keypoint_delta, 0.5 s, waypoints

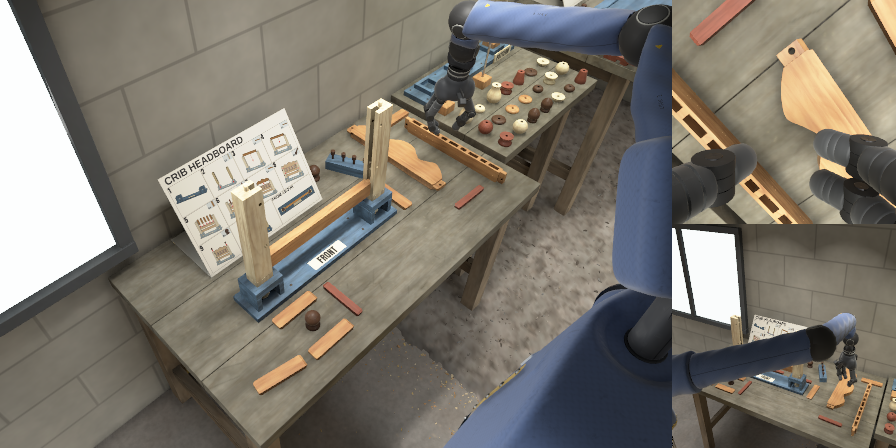R 336 999 1315, -1 100 6, -100 -1 -5, 37, tips 0 -30 176, 15 30 178, -15 29 178. Base. Camera 1889, 1 74 68, 100 -1 0

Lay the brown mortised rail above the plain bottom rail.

R554574570474498532505499473t500500500i500500500m500500500 B500500500
